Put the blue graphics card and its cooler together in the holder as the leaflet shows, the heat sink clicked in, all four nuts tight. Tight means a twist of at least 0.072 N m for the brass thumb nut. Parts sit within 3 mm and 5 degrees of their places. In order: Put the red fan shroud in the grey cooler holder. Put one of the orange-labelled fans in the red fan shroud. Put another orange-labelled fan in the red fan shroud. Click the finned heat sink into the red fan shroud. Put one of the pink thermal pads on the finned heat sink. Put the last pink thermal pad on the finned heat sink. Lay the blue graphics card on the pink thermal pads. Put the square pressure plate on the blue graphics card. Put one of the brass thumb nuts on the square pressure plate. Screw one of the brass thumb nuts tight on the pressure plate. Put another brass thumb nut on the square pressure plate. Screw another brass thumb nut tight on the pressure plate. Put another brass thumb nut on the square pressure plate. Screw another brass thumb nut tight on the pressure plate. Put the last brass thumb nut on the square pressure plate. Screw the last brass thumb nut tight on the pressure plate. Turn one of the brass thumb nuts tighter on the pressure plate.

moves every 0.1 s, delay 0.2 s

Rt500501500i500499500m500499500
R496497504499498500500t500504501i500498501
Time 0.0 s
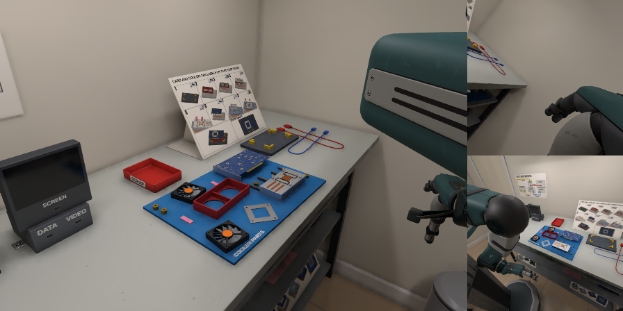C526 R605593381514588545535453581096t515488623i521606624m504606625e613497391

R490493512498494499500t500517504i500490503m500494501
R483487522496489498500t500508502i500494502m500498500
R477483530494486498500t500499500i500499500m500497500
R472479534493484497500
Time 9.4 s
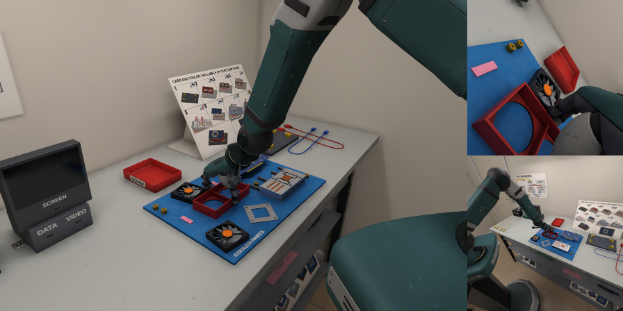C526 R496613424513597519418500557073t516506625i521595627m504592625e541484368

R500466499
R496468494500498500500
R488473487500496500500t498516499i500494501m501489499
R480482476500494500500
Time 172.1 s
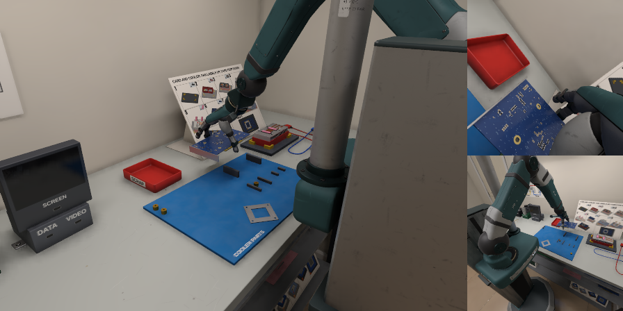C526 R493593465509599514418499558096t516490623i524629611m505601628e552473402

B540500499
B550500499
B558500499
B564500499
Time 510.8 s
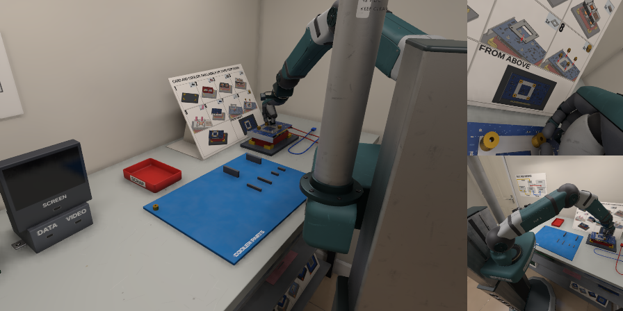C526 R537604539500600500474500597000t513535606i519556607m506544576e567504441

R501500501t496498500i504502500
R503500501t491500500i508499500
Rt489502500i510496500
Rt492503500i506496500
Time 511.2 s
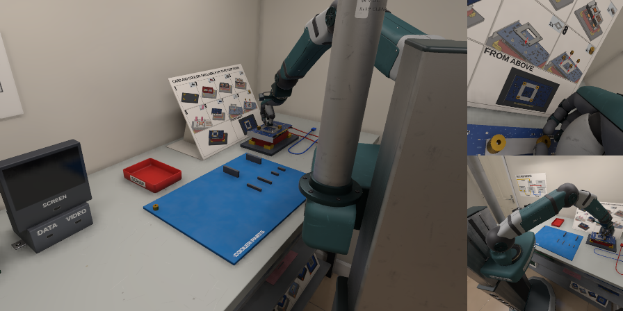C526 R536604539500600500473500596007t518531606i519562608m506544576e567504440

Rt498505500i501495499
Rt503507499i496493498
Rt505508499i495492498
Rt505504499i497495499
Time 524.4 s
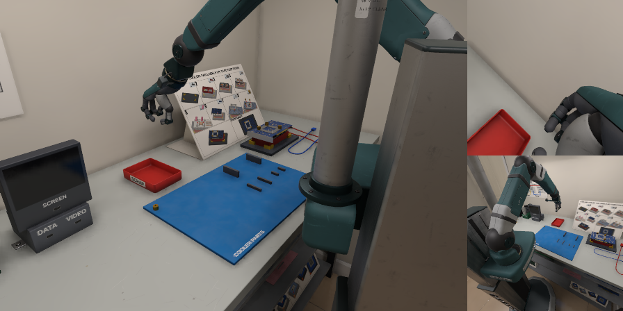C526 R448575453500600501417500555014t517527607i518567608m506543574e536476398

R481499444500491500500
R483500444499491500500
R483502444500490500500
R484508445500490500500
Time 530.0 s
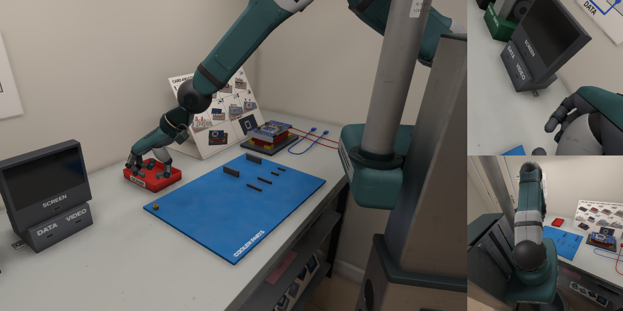C526 R453595414500600500401500512014t517526607i517567608m506543574e546482406

R501512501
R501525502
R501536502500501500500
R501538502
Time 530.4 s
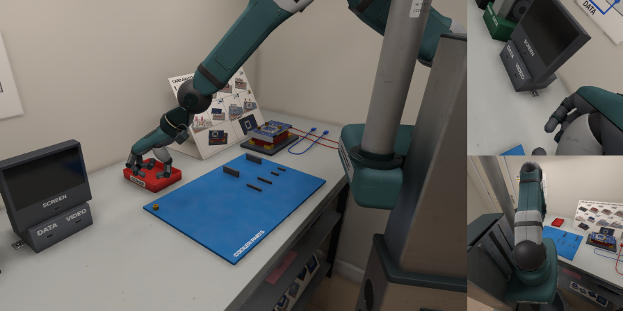C526 R453597415500600501401500513014t517526607i517567608m506543574e545483406

R501534502
R501526501
R501521501
R501518500
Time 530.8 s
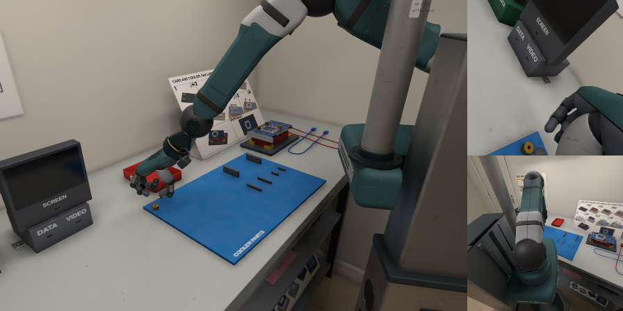C526 R453611415500600500401500513014t517526607i517567608m506543574e539492407

R500511499
hold
R500500500500500500500
hold
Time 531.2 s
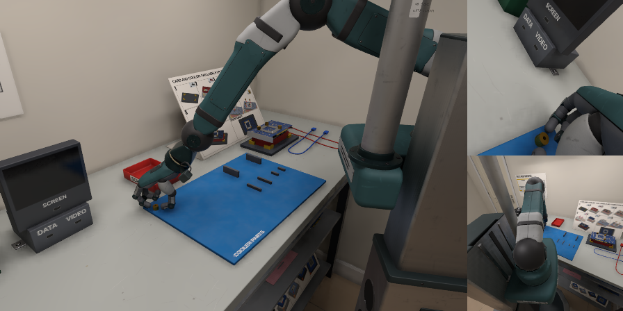C526 R453619415500600500401500513014t517526607i517567608m506543574e537497407

Rt500505500i501494500
hold
Ri501494500
Ri500494500
Rt500502500i500494500
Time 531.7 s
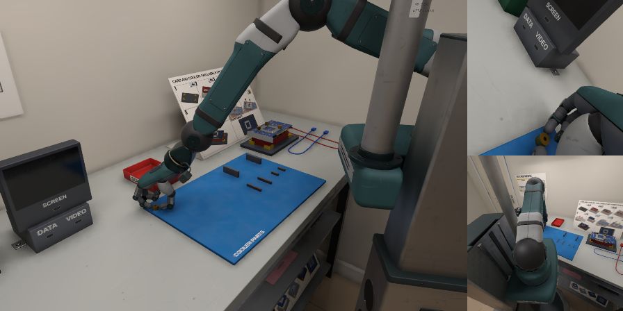C526 R453619415500600500401500513009t517529607i518563608m506543574e537498407

Ri501494500
Rt500503499
Rt500500499i500498498
Rt501503498i501497497m500500497
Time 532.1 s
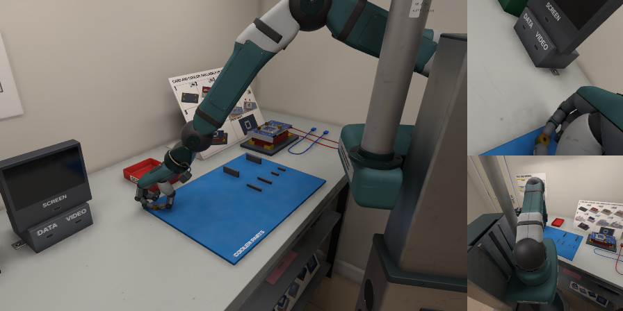C526 R453619415500600500401500513004t517532607i518557609m506543574e537497407

Rt501503498i501496497
Rt501504498i501495498m500500497
Rm500500497
Rm500500497
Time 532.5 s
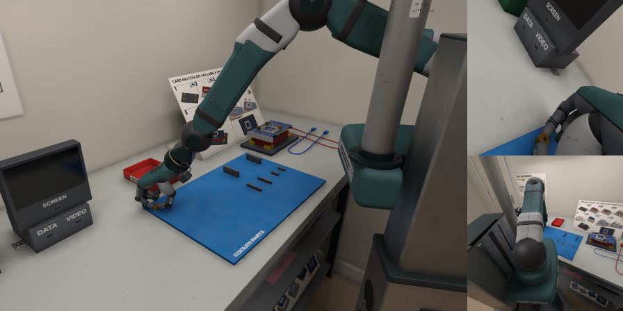C526 R453619415500600500401500513002t518533606i519557608m506543572e537497407

Rm500500497
hold
R500497500i501494497m500500497
R500487500
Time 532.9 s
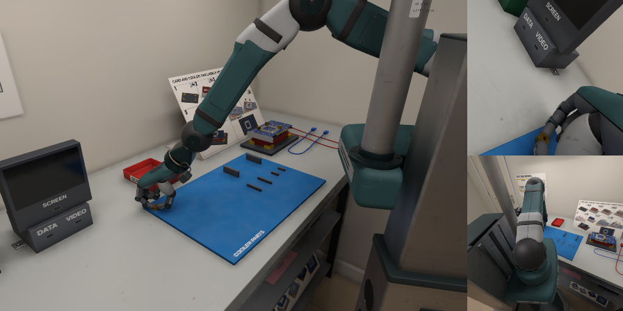C526 R453619415500600500401500513002t519534606i519557609m507543568e537497407

R500476500
R501467500t499503499m500501497
R501464500
R500463501
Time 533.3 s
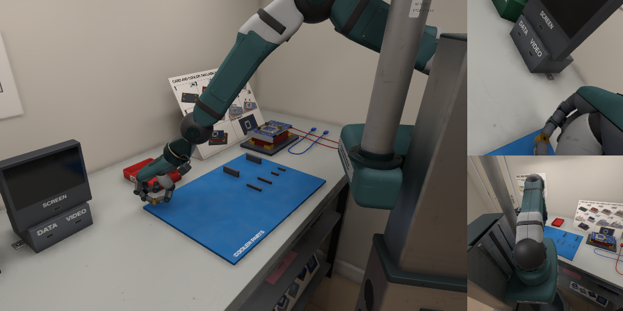C526 R453612415500600500401500513002t519534606i519557609m507543566e538494407

R501464503
R506469512500502500500
R510476524500505500500
R515488537500508500500
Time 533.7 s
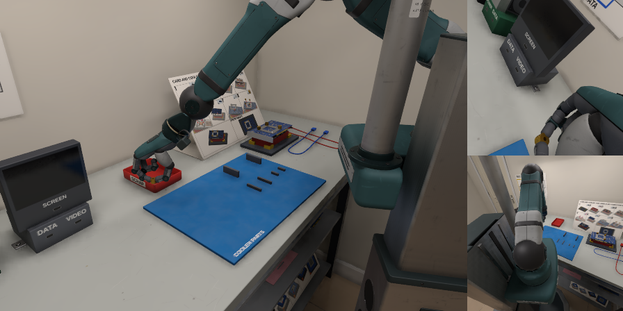C526 R454597416500600501401500514002t518534607i519557609m507544563e544484407

R519496546500509499500
R522501552500510499500
R522501553500510500500
R524501553500510500500
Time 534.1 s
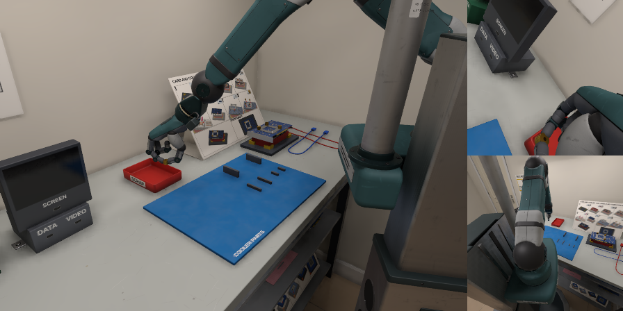C526 R460593432500600500403500524002t518534607i519557609m507544563e550479412

R525500553500510500500
R528501552500510500500
R530501550500510500500
R532501549500510500500
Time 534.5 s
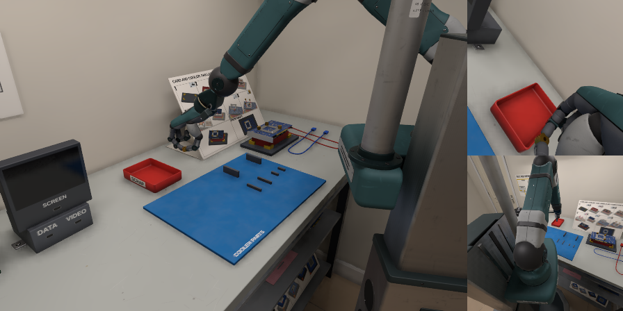C526 R470593453500600500408500539002t518534607i519557609m507544563e554478421

R534501548500510500500
R535501547500510500500
R537500546500511500500
R539501544500511500500
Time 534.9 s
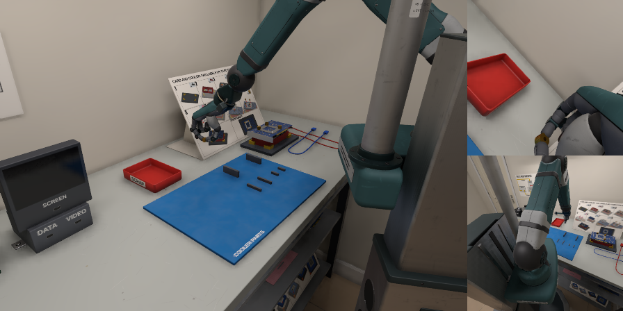C526 R482594472500600500415500552002t518534607i519557609m507544563e559476429

R540501542500510499500
R542501540500510499500
R544501539500511500500
R546501538501511500500
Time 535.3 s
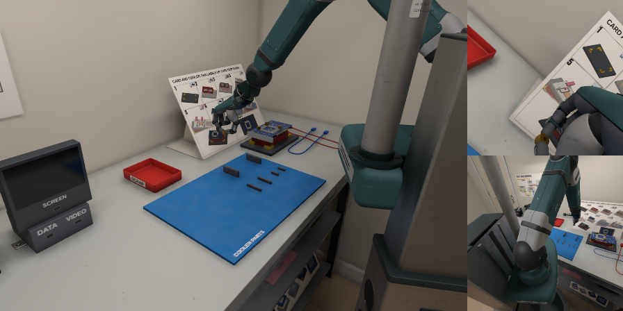C526 R498594490500600500424500565002t518534607i519557609m507544563e565475436

R547501536501511500500
R548500533500511500500
R549501531500511499500
R548501530500510499500
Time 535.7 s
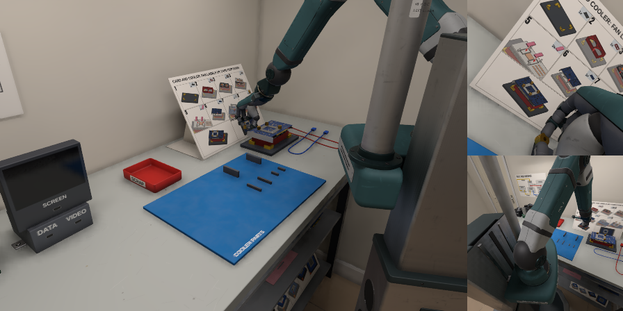C526 R516595504500600500435500576002t518534607i519557609m507544563e573474442

R545501529500510500500
R536500523500508500500
R527500516500506500500
R515500509
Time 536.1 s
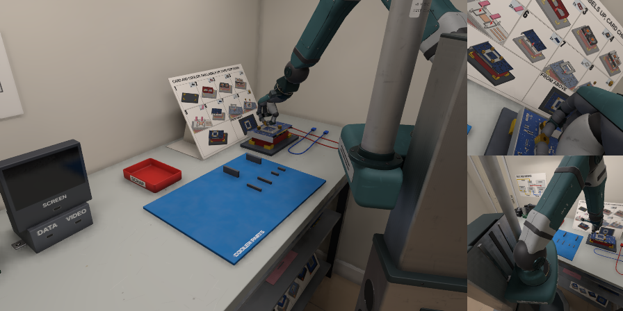C526 R534595516500600500447500585002t518534607i519557609m507544563e581473447

hold
R502500501
hold
hold
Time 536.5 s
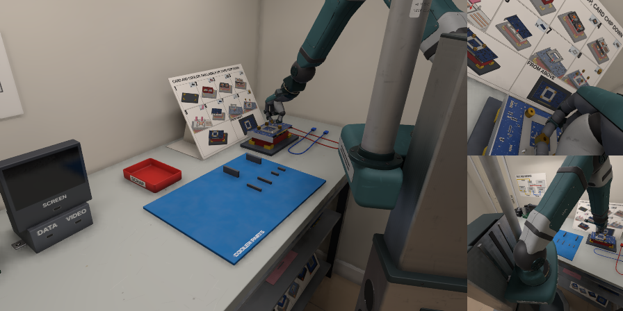C526 R539595519500600500450500587002t518534607i519557609m507544563e583473449

R501500500500500500500
hold
R501500500
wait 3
R499506500
R499513499
R499515499
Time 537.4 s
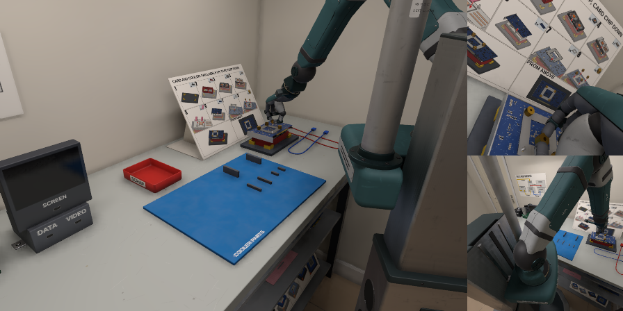C526 R540595519501600500450500587002t518534607i519557609m507544563e584473449

R499512499
R500507500
R500503500
hold
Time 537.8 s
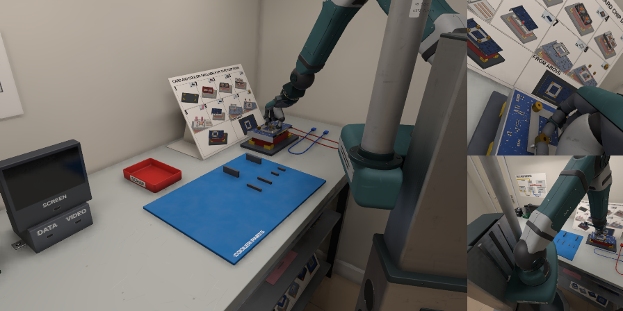C526 R539601519500600500450500587002t518534607i519557609m507544563e582476451

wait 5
R499502500501500501500
R499504499
R500506499
R501506500
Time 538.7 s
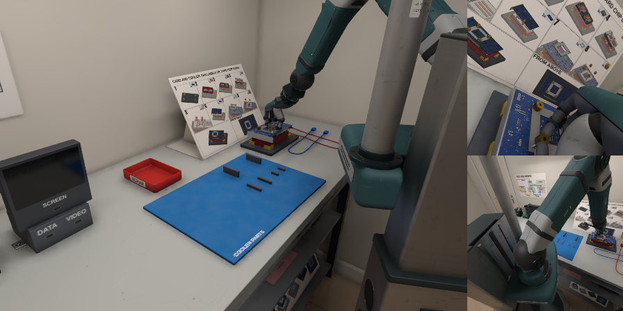C526 R539601519500600500450500587002t518534607i519557609m507544563e582477452

R500504500
R500502500
hold
hold
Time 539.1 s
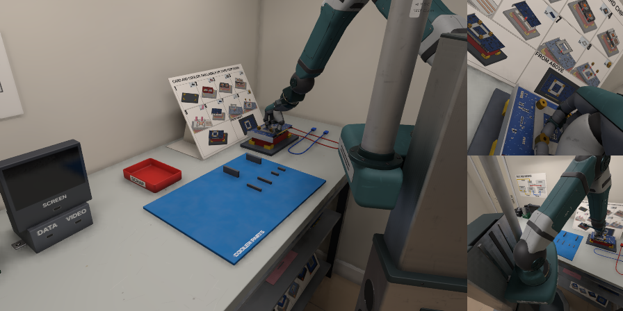C526 R539603519500600501450499587002t517534607i519557609m507544563e581478453

Ri500499499m500500501
Rt500498500i500504500m500500502
Rt499498500i501505500m500500503
R500500500t496498500i504503500m500500503
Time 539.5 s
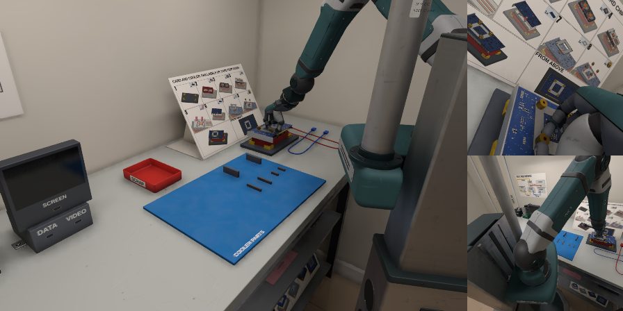C526 R539604519500600501450499587002t517534606i518557609m507544564e581478453

Rt493500500i508499500m500500503
Rt491502500i509496500
Rt493503500i505496500m500500502
Rt498504499i501495499
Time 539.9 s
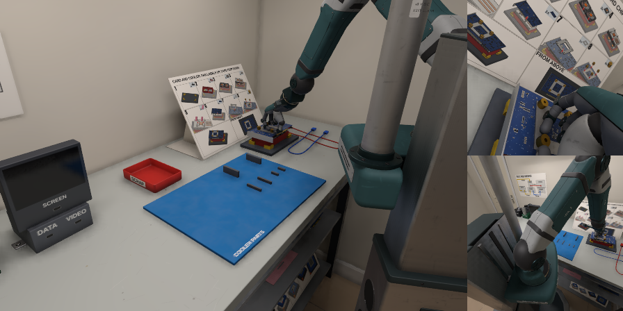C526 R539604519500600501450499587006t512532607i524560609m507544567e581478453

Rt503506499i497493498
Rt505507499i495492498m500500501
Rt505505499i496495498
Rt505504499
